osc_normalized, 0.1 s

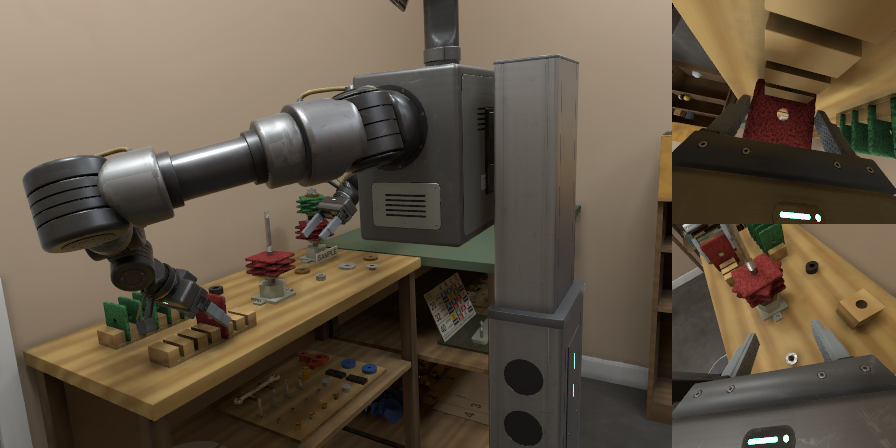R 503 -203 128, 27 75 -60, 93 -36 -2, 74. L 468 230 54, -2 -71 -71, 100 -3 0, 89. Base. Camera -313 910 418, 55 -82 -19, -84 -55 -6

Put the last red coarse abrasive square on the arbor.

[-0.016, -0.163, -0.036, -0.025, 0.000, -0.110, -0.35, 0.000, 0.000, 0.000, 0.000, 0.000, 0.000, -0.52, 0.000, 0.000, 0.000]
